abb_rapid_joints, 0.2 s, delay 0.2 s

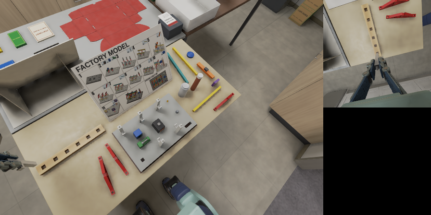R joints -40 43 -21 87 18 53 103, 532 247 208, 0 1 -100, -100 -1 0, 13. Torso joints 455. Base. Camera 253 -44 741, 24 -32 -92, -63 -77 10
MoveAbsJ [-40.0,43.1,-20.9,86.8,18.4,53.5,102.6], vmax, fine, tool0;
g_MoveTo 12.6;
Set_torso [454.6];
Set_base [0.0,0.0,0.0];

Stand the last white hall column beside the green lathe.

MoveAbsJ [-39.9,43.0,-20.9,86.9,18.4,53.4,102.5], vmax, fine, tool0;
g_MoveTo 0.0;
Set_base [-3.0,-32.2,0.0];
